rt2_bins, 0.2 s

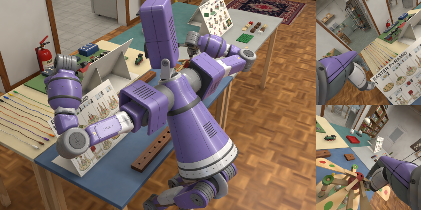R 337 -487 248, 2 -13 -99, 52 -85 12, 0, tips 15 35 124, 17 57 126, 7 45 63, -10 43 56. L 383 359 389, 0 0 -100, -100 -4 0, 24, tips 15 -19 124, 15 -75 126, 6 -43 74, -10 -40 66. Base. Camera -684 946 1167, 54 -61 -58, -74 -67 0

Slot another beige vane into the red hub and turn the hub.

0 128 128 128 128 128 128 250 128 127 128 127 130 128 128 128 128 128 128 128 128 128 128 128 128 128 191 128 128 128 128 128 128 128 128 128 128 128 128 128 128 128
